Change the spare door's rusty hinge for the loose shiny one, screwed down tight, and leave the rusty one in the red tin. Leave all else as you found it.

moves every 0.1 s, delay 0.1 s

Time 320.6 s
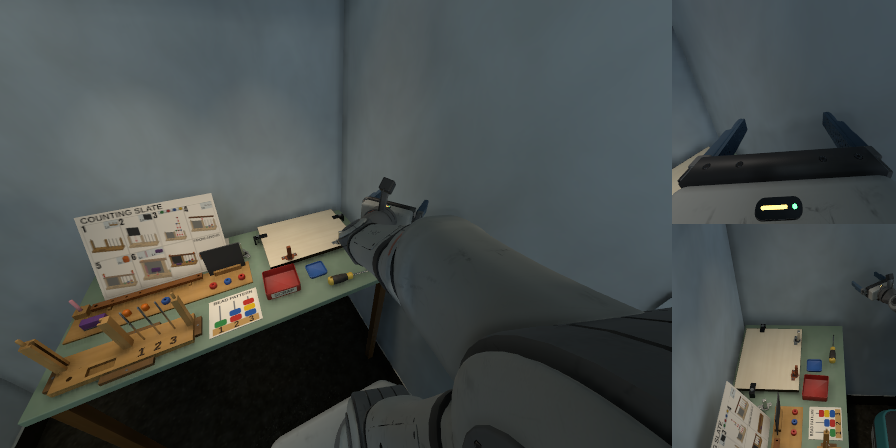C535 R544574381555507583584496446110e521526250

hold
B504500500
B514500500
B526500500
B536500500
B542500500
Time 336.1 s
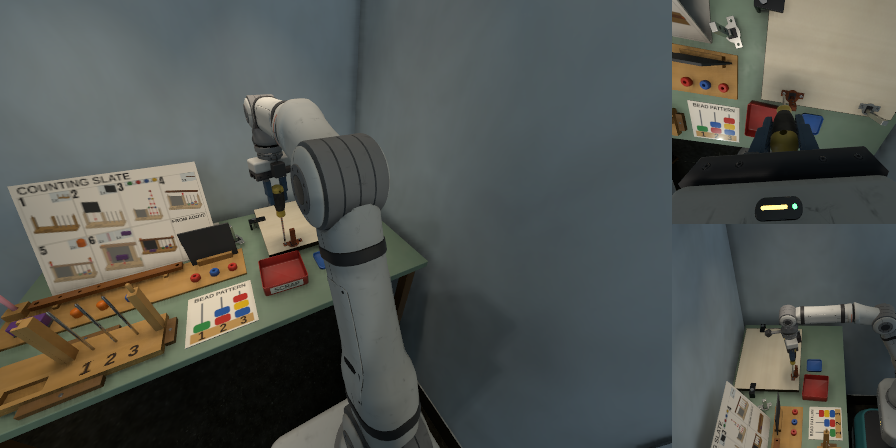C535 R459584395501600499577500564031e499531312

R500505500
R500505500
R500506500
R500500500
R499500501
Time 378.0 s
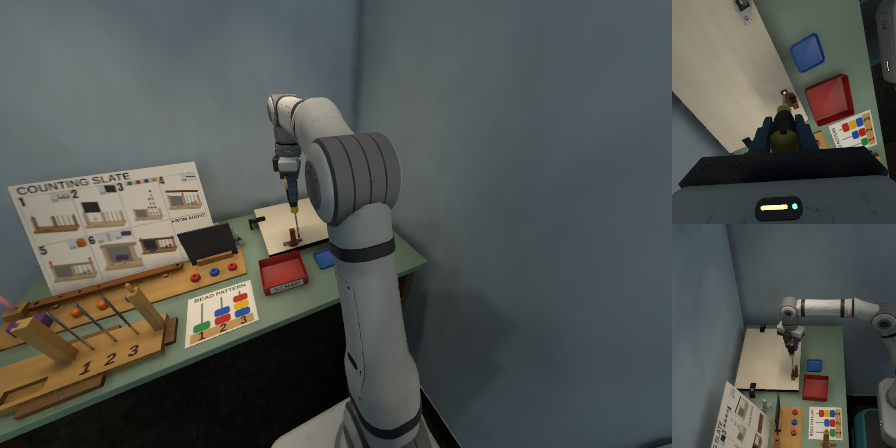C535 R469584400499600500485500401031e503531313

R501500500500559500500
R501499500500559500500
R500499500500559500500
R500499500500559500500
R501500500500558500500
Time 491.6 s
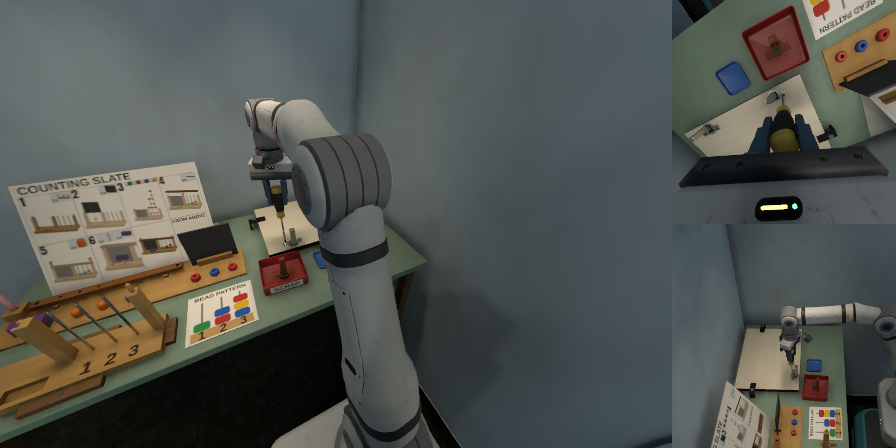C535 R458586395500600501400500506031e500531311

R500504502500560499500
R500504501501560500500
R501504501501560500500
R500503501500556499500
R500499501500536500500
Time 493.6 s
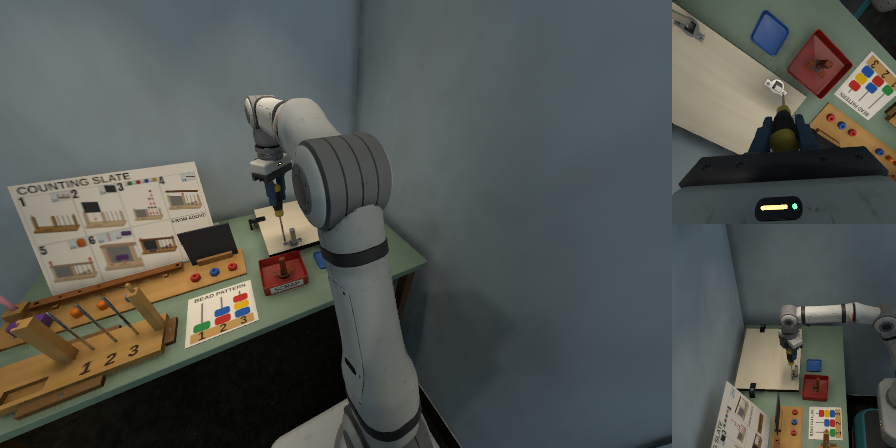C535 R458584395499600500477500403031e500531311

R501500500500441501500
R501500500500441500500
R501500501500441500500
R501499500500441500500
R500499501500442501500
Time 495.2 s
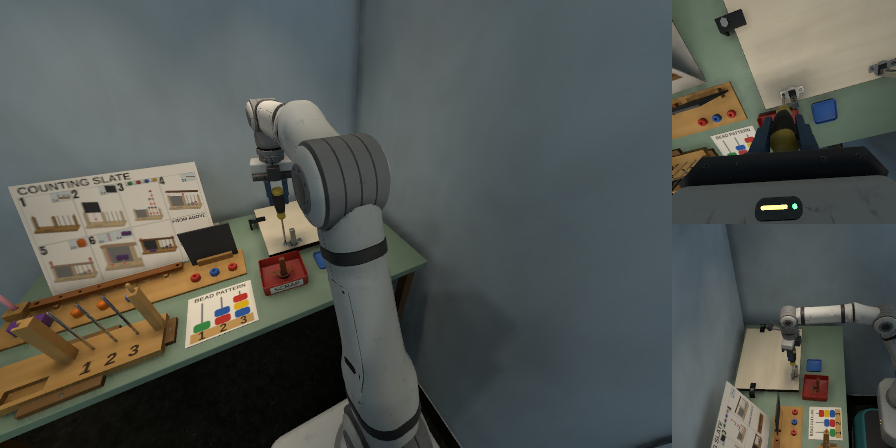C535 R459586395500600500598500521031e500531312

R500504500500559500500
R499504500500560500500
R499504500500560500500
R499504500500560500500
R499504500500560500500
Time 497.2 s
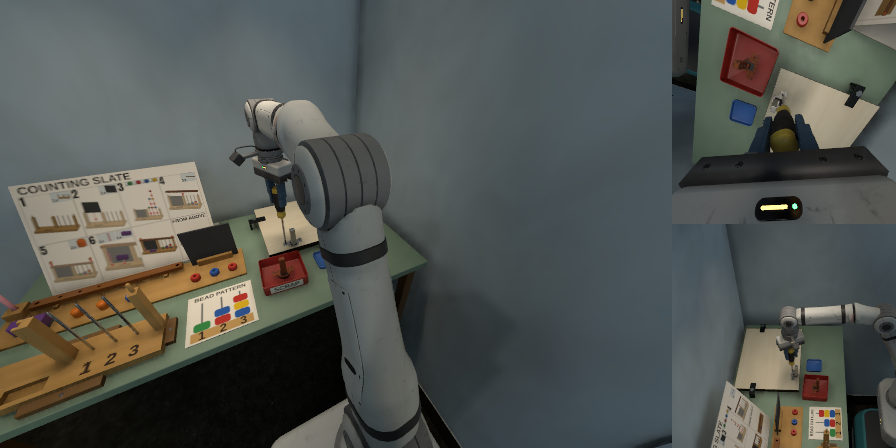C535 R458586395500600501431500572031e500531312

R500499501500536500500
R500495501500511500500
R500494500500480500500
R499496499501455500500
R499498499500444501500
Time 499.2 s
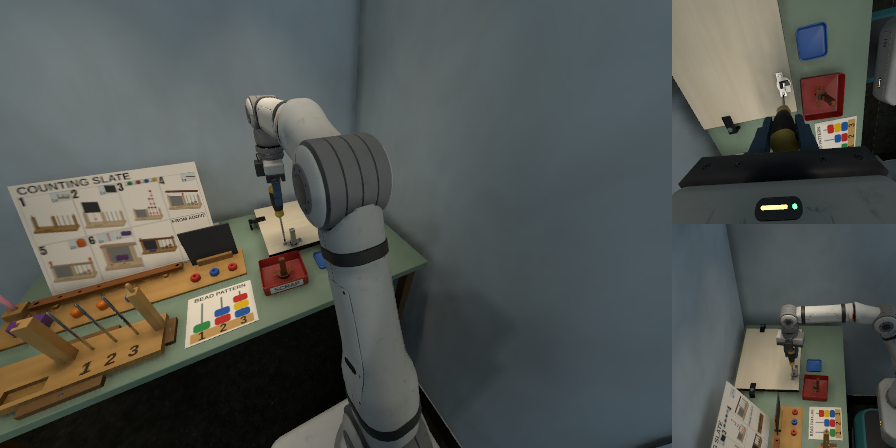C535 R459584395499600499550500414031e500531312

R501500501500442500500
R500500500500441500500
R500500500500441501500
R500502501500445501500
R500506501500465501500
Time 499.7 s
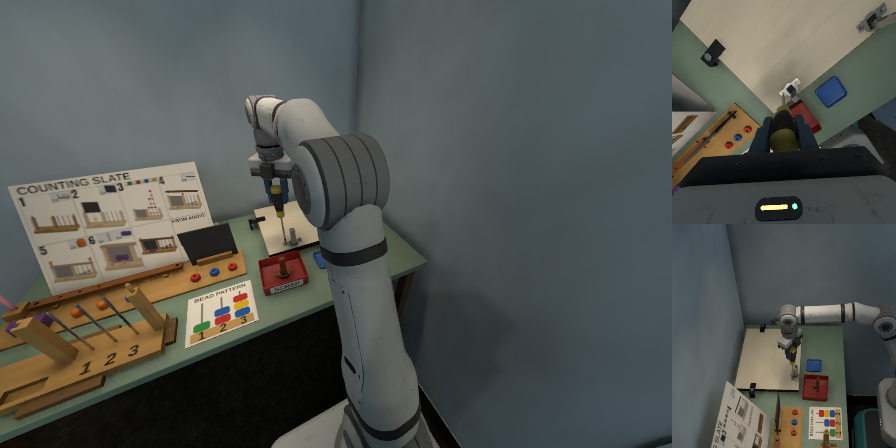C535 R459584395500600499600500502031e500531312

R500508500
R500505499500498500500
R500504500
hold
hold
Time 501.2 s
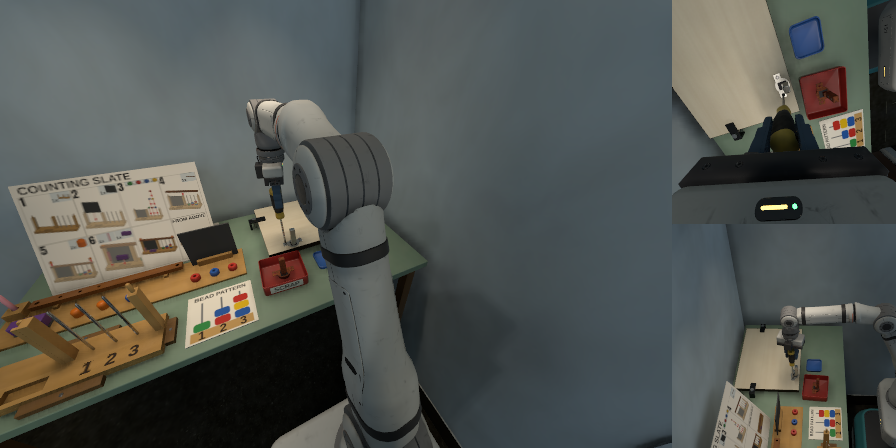C535 R459586395499600500498500400031e500531311

R498504500500560500500
R498504501500560500500
R499504501500560500500
R499504501500560500500
R499504501500560500500
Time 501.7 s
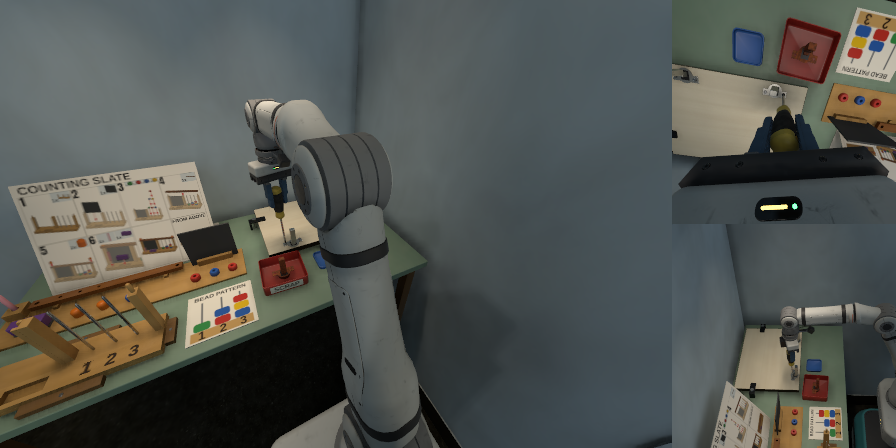C535 R458586395500600501411500454031e500531311

R499504502500560500500
R499504502500560500500
R500504501501560500500
R500504501501560500500
R500504502500560500500
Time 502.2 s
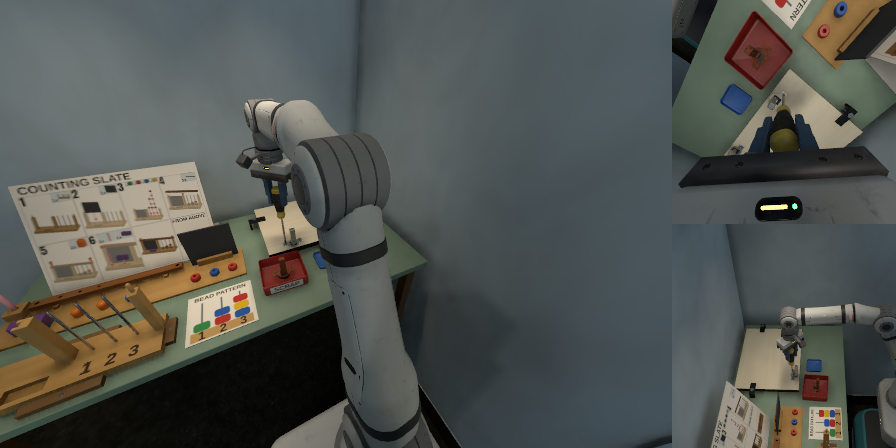C535 R458586395500600501412500547031e500531312

R500504502500560500500
R500503501500556499500
R500499501501536500500
R500495501500510500500
R500494500500479500500
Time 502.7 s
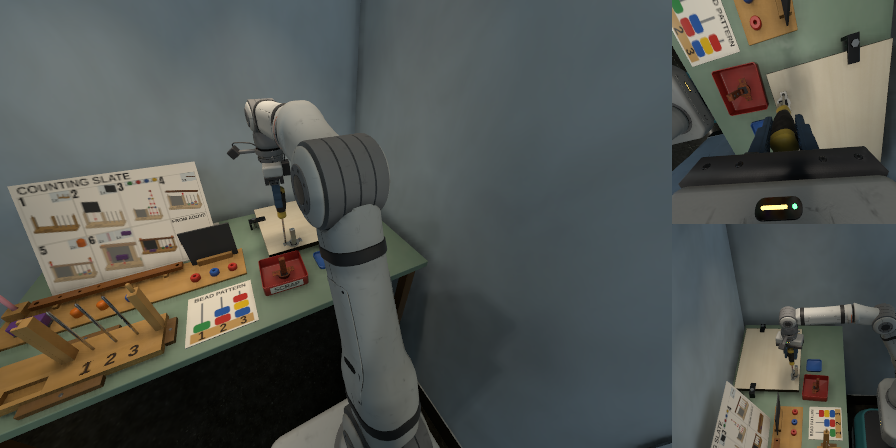C535 R459586395501600500476500597031e500531312

R499496499501455500500
R499499499500444500500
R500499499500442500500
R500500500500442501500
R500499499500441501500
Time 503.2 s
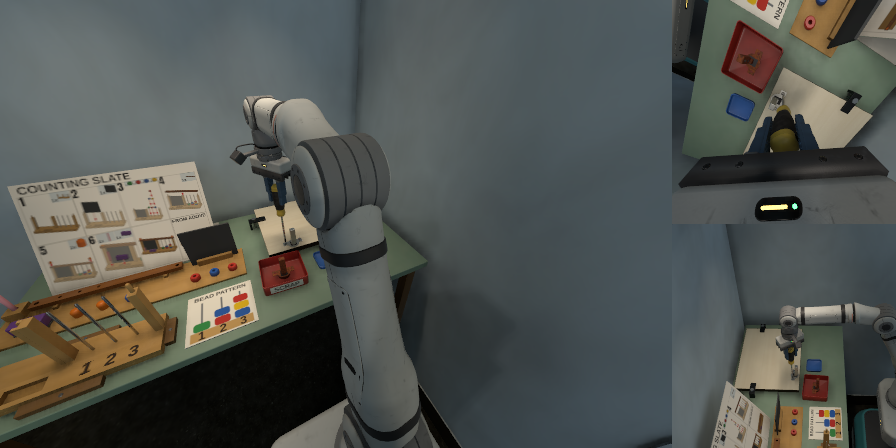C535 R458585395500600501411500546031e500531311

R500499499500441500500
R500499499500441500500
R501500499500441500500
R501500499500442500500
R501499499500442500500
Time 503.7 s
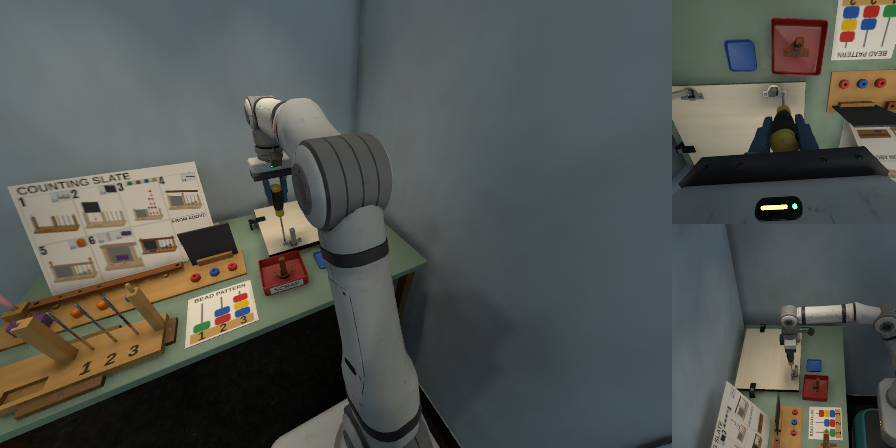C535 R458585395499600501417500444031e500531311

R501499500500441500500
R501499500500441501500
R501500500500441501500
R501500500500441500500
R501500500500441500500
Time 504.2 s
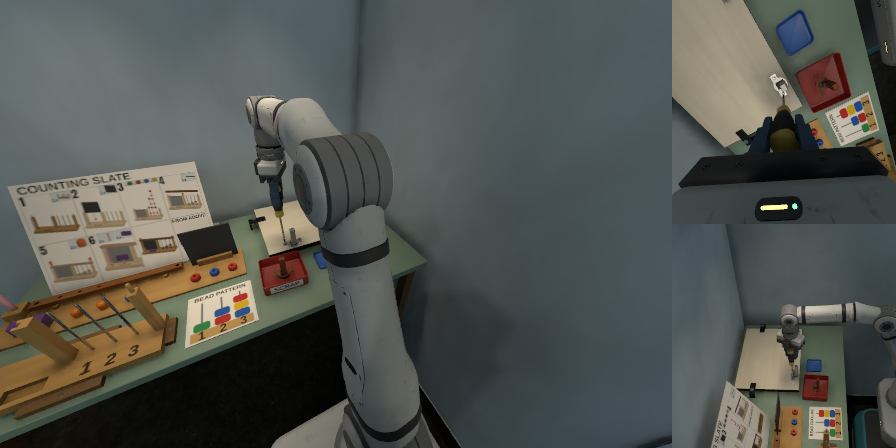C535 R459585395499600500520500402031e500531311

R500500500500441500500
R501499500500442501500
R500499501500442501500
R501500501500441500500
R500501501500441500500
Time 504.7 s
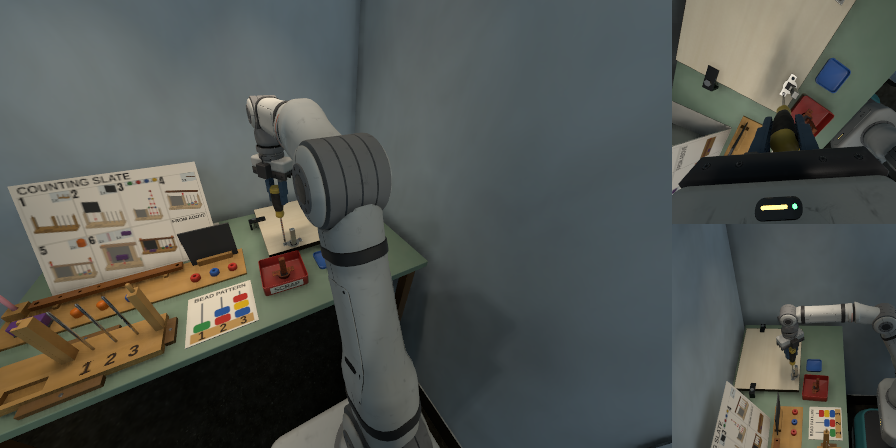C535 R459584395500600499596500471031e500531312

R500502500500445501500
R500505500500465501500
R500507500
R500506500500498500500
hold
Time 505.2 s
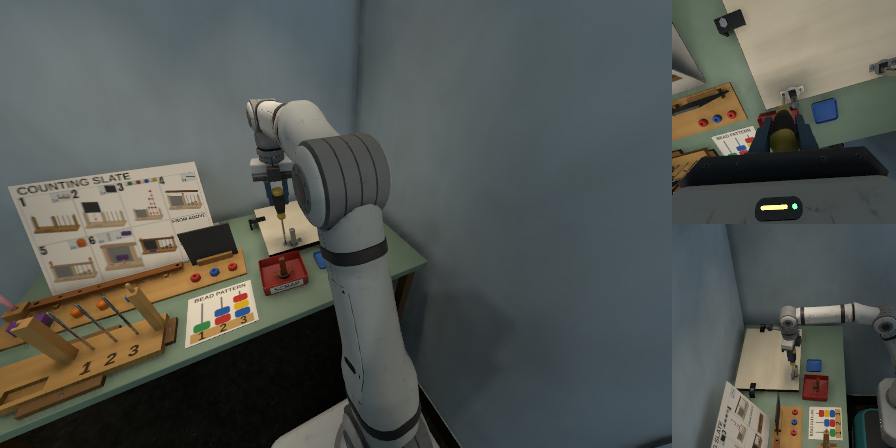C535 R459586395500600499597500523031e500531312

hold
R500505500500524500500
R500506500500547499500
R499507500499558499500
R499507500499559499500
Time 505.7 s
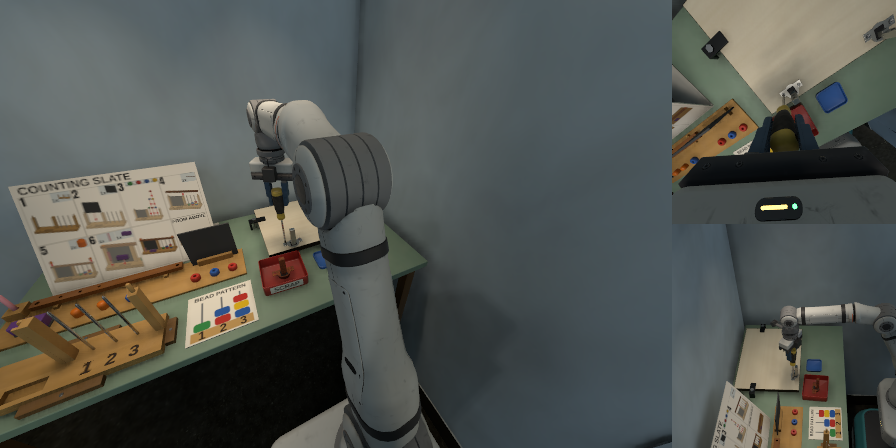C535 R459586395500600500596500470031e500531312

R499507500500559500500
R499507500500559500500
R499507500499560500500
R499507500499560500500
R499507500500559500500
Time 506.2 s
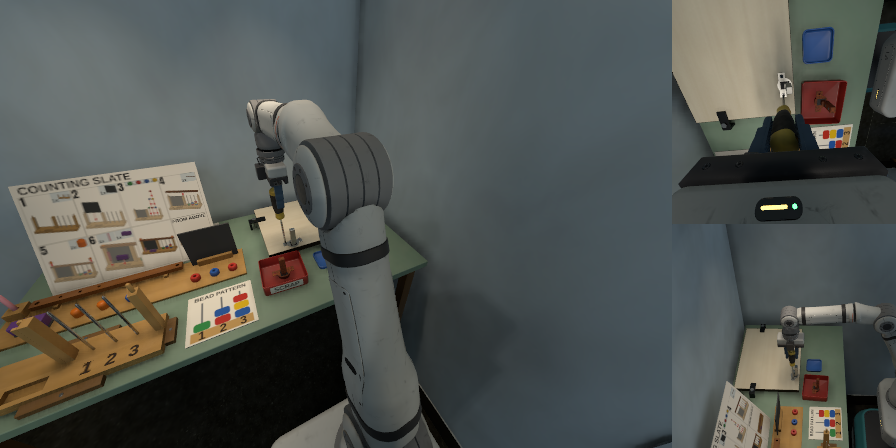C535 R459586395499600500521500402031e500531311

R498507500499559500500
R498507501499559500500
R498507501499560500500
R498507501500560500500
R499507501500559500500
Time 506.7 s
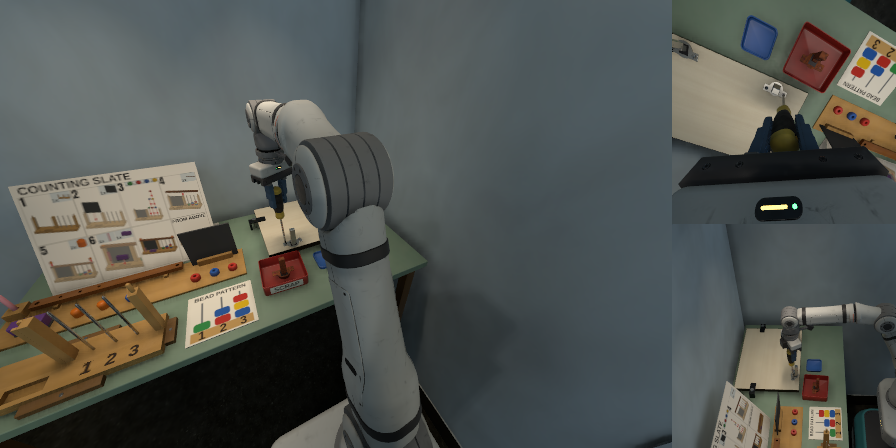C535 R458586395500600501425500434031e500531311

R499507502499559500500
R499507502499559500500
R499507502500560500500
R499507501500560500500
R499507502500559500500
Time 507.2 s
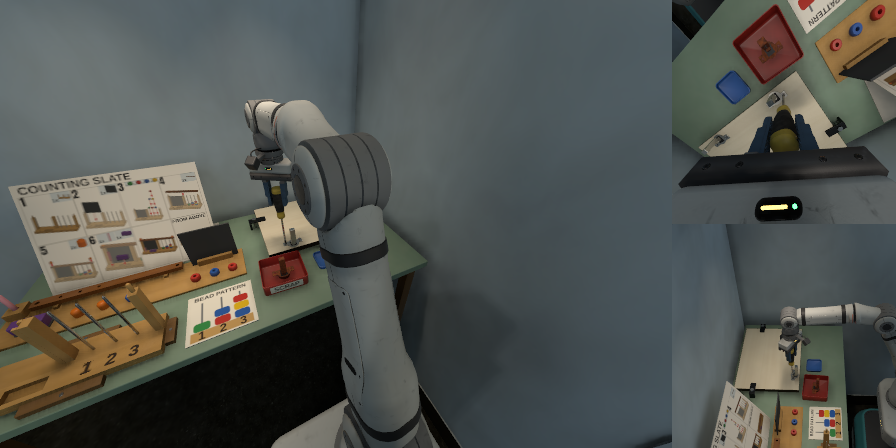C535 R458586395500600501403500523031e500531312

R499507502500559500500
R500507502500560500500
R500507501500557500500
R500507501500537500500
R500507501500516500500
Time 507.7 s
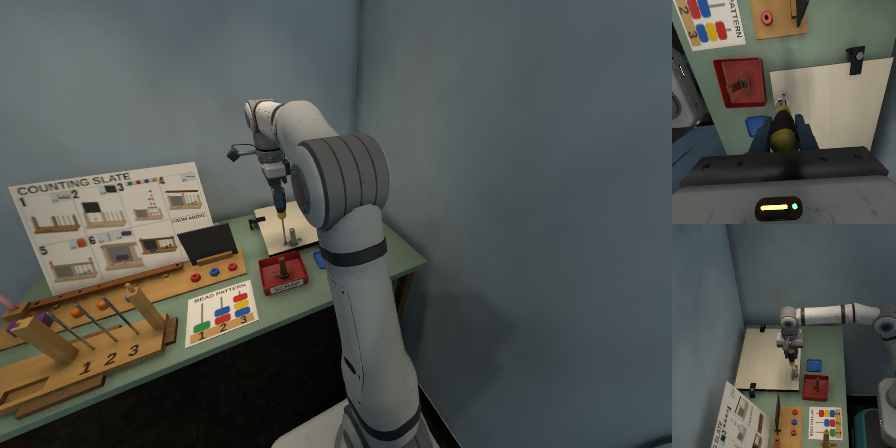C535 R458586395501600500466500594031e499531312

hold
hold
R500507501500525500500
R500506501500544499500
R500506501500536499500
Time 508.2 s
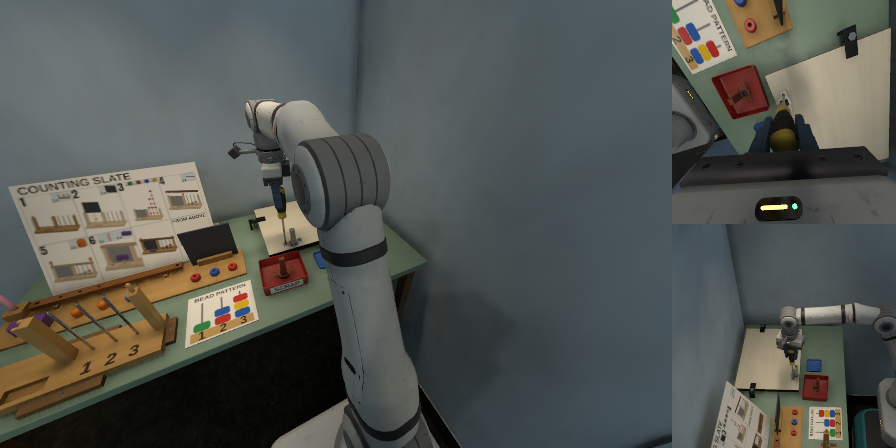C535 R459586395501600500500500600031e499531312

hold
R500506501500506500500
hold
hold
R500503501500500500500
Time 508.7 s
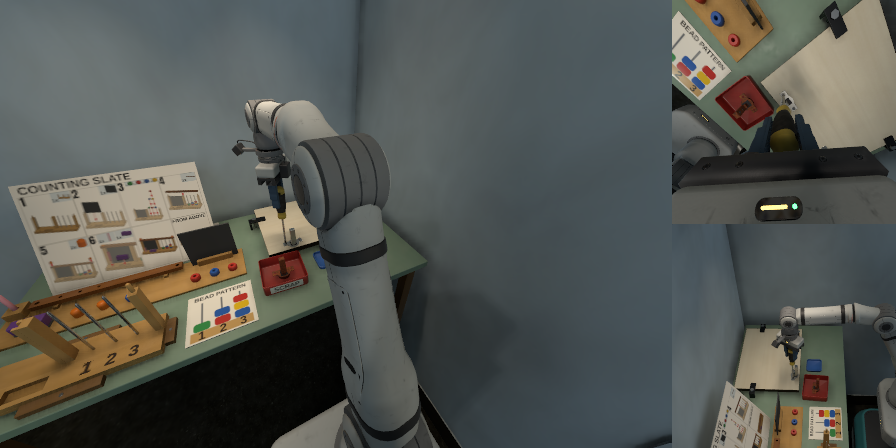C535 R459586395501600500512500599031e499531312

R500500501500497500500
R500496501500497500500
R500492501500497500500
R500493500500497500500
R500496500500492500500
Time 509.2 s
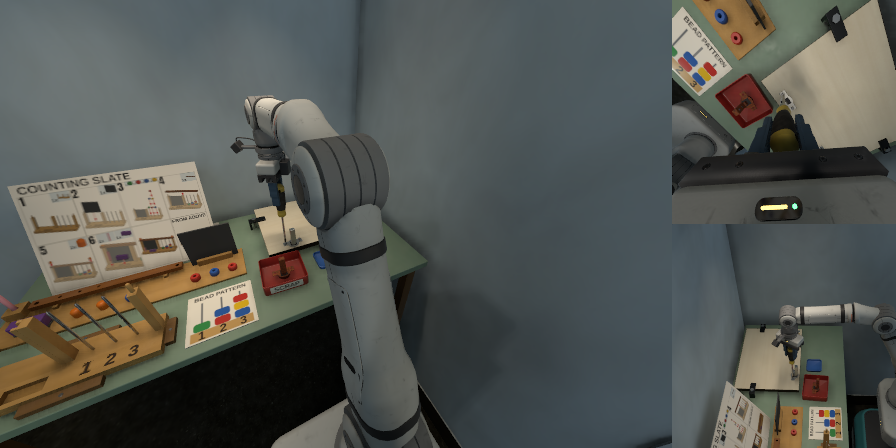C535 R459584395501600500506500600031e499531312

R500497500500475500500
R500497501500456500500
R501497502500446501500
R502498503500444501500
R504499503500445500500
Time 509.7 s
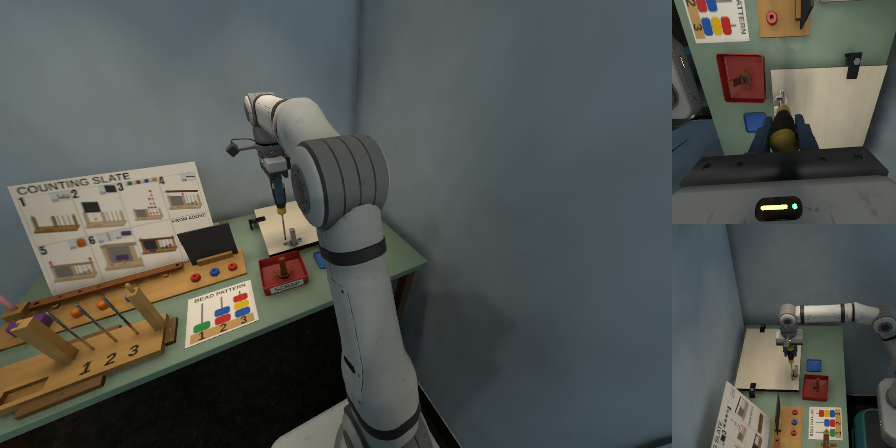C535 R459583396500600501436500577031e500531312

R504499504500445500500
R505499504500444500500
R506499504500444501500
R506499504500444500500
R507499504500444500500
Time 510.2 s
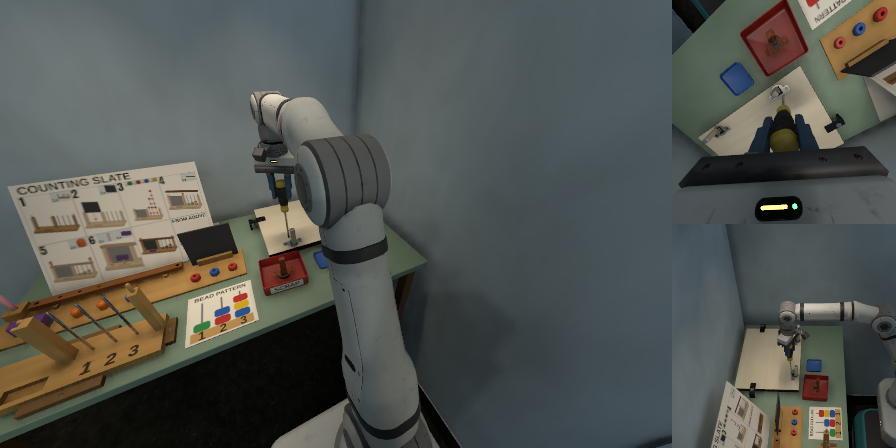C535 R461583398499600501400499497031e500532313

R508500503500444500500
R509500502500444501500
R508500502500444500500
R508500502500444500500
R508501501500444500500
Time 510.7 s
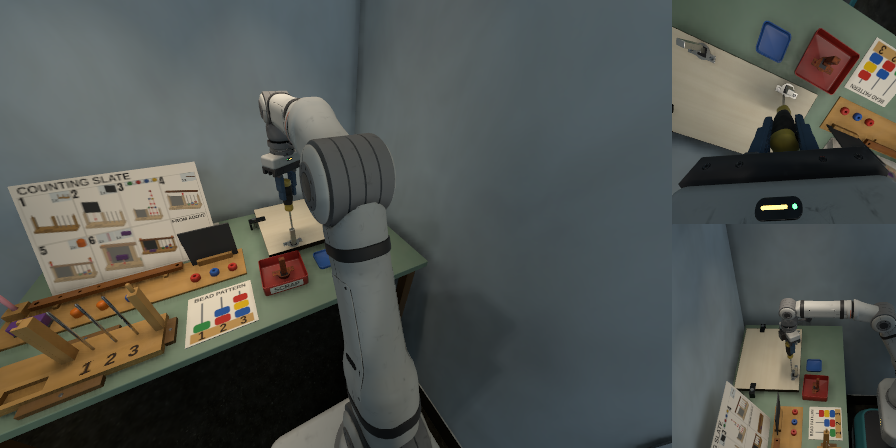C535 R466583400499600500450500413031e502531314

R509501500500444501500
R507500500500444500500
R506500501500444500500
R504500501500444500500
R503500500500444501500
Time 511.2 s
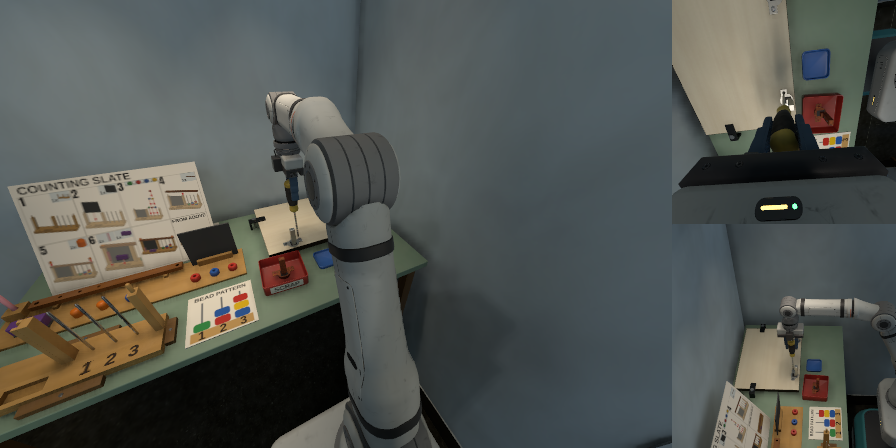C535 R469583400500600499557499418031e503531314

R501500500500444501500
R501500501500445501500
R500501501500445501500
R500502501500448501500
R500506500500466500500
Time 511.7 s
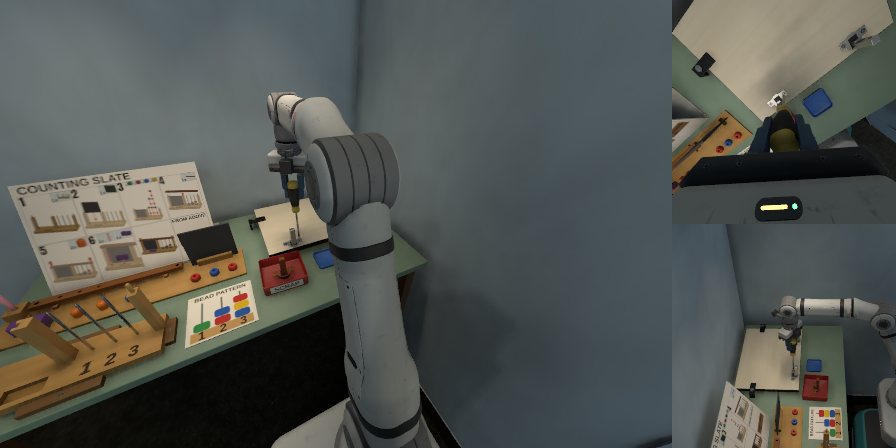C535 R470584400500600499600500502031e503531314

R500509500
R500506499
R500505500500500500500
hold
hold
R500505500500524500500
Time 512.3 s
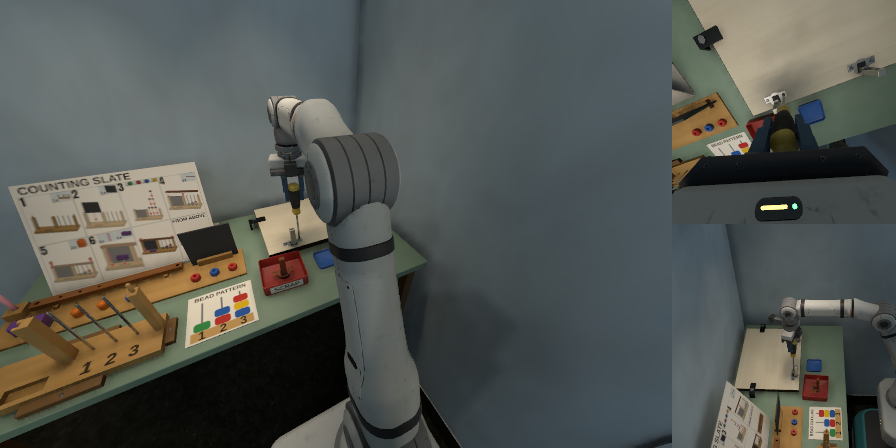C535 R470585400500600499599500514031e503531314

R500505499500548500500
R499505499500559500500
R499505500499560500500
R499505500499560500500
R499505500499560500500
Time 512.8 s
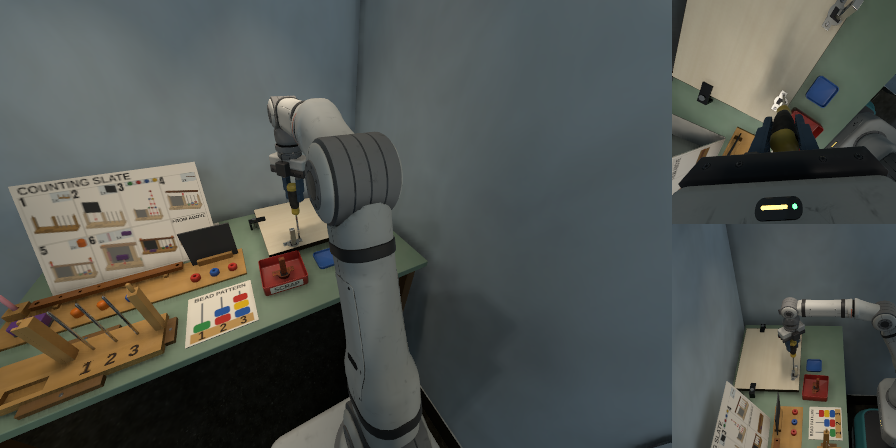C535 R470585400500600500582500443031e503531313

R498505500500560500500
R498504500500560500500
R498504500500560500500
R498504501500560501500
R498504501500560501500
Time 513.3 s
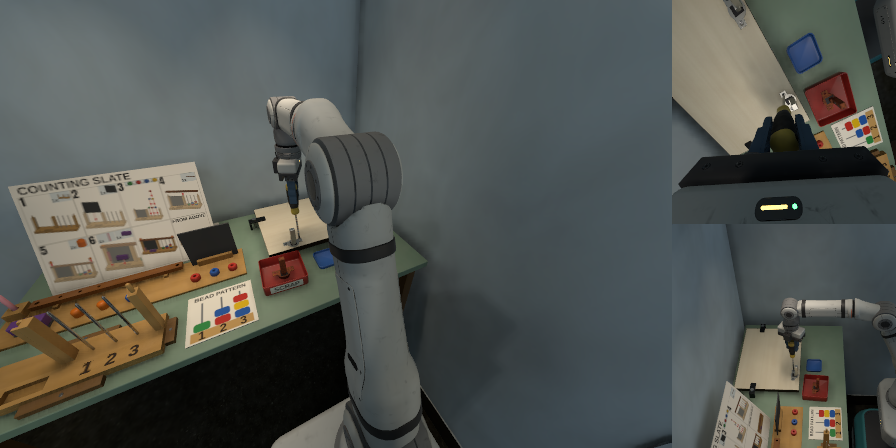C535 R470585400500600500478500402031e503531313

R498504501500560501500
R498504501500560500500
R498504501500559501500
R499504502500559501500
R499504502501560501500
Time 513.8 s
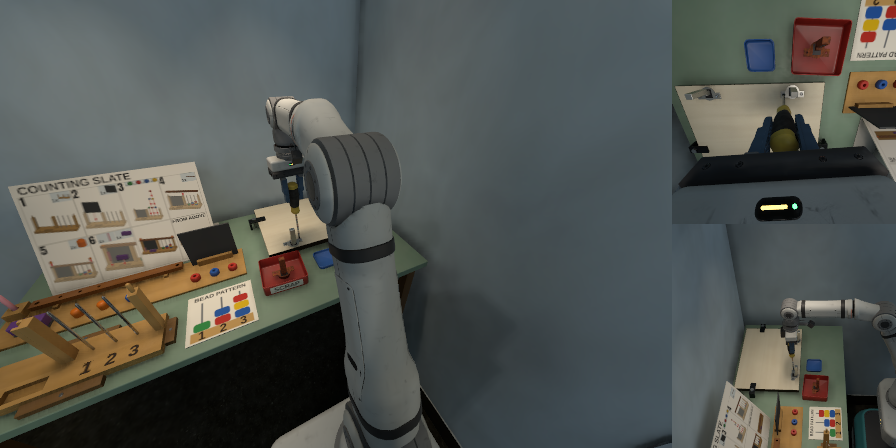C535 R469585400500600500408501462031e503531313

R499504502501560500500
R499504502501560500500
R499504502501560500500
R500504502501560500500
R500504502501560500500
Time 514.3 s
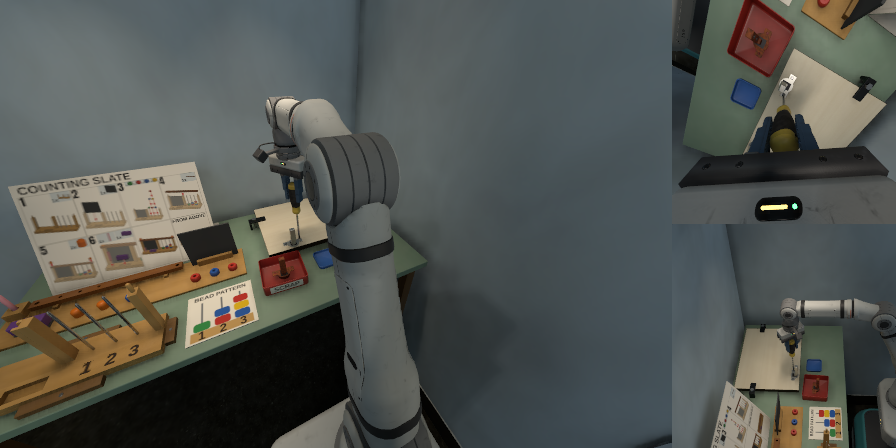C535 R469585400501600500422501563031e503531314

R500504502501556500500
R500499501501536500500
R500494501501511500500
R500493500501480501500
R499496500501455501500
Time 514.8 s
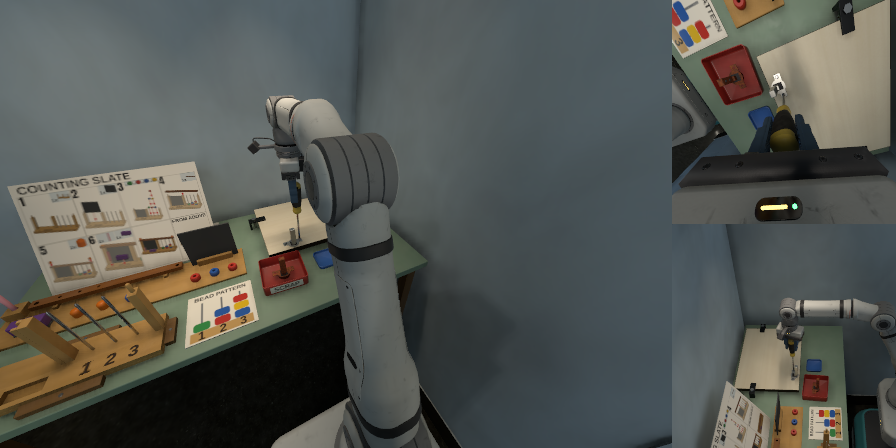C535 R469584400501600500480500598031e503531314

R499499500500444500500
R499500499500442500500
R500499499500441500500
R500499499500441500500
R500500499500441500500
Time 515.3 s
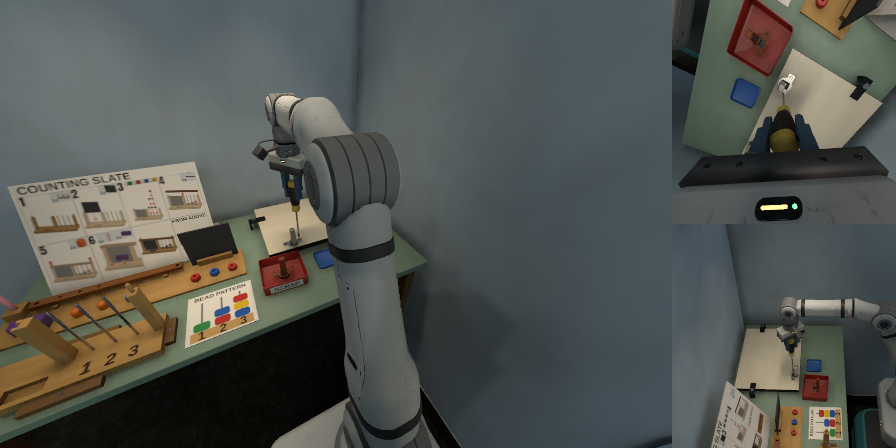C535 R469584400500600501406500534031e503531313

R500500499500441500500
R501499499500441500500
R500499499499442500500
R500499499499442501500
R501500500500441501500
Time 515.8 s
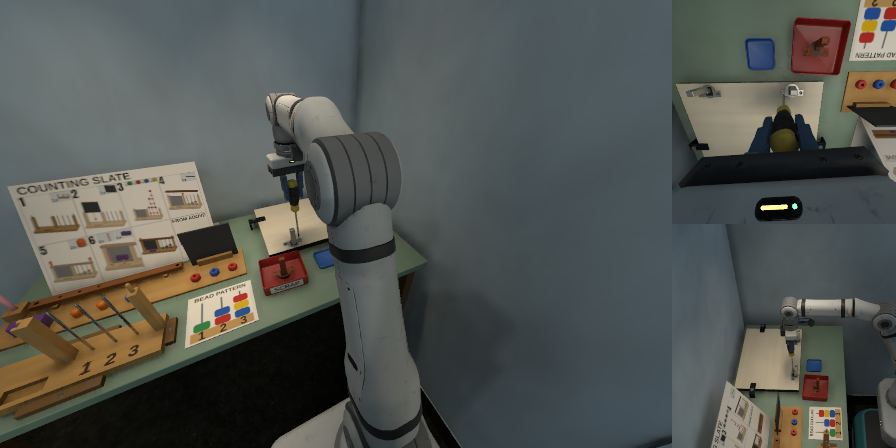C535 R469584400500600500425500434031e503531313

R502500500501441501500
R501500499501441500500
R501499499500441500500
R501499500500441500500
R501500501500441500500
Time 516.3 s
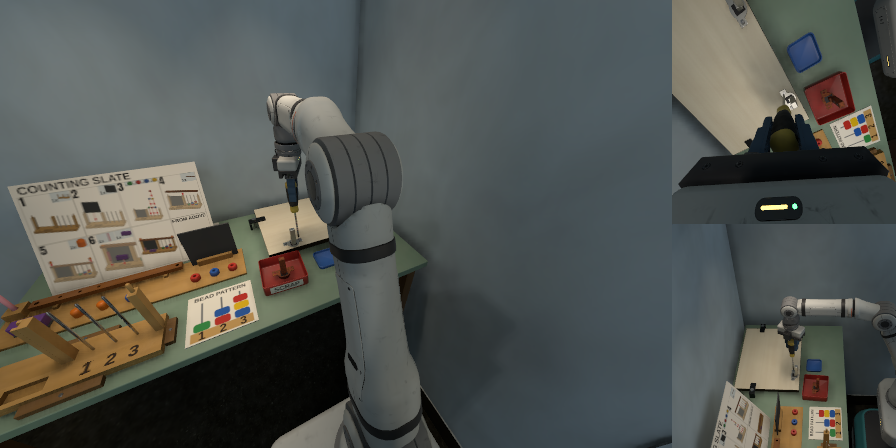C535 R470584400499600500522500402031e503531313

R500500501500441500500
R500500500500442501500
R500500500500442501500
R501500501500441501500
R500501501500445500500
